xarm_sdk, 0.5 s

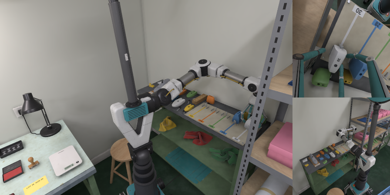R -221 -691 39, 11 -1 -99, 99 11 11, 65, tips 0 -67 199, 21 13 199, -21 13 199. Base. Camera -764 304 813, 78 -39 -49, -49 -87 -9
arm.set_servo_cartesian([-220.8, -690.9, 39.4, 173.9, 1.1, 96.0])
arm.set_gripper_position(316)
arm.move_thumb(0.0, -67.5, 199.2)
arm.move_index(21.3, 12.6, 199.4)
arm.move_middle(-21.0, 12.8, 199.2)
base.move(0.0, 0.0, 0.0)

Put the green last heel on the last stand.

arm.set_servo_cartesian([-217.5, -709.4, 73.9, 174.7, 4.0, 97.1])
arm.set_gripper_position(314)
arm.move_thumb(0.0, -67.4, 199.0)
arm.move_index(20.8, 12.5, 199.2)
arm.move_middle(-21.7, 13.0, 199.1)
base.move(0.0, -0.1, 0.0)
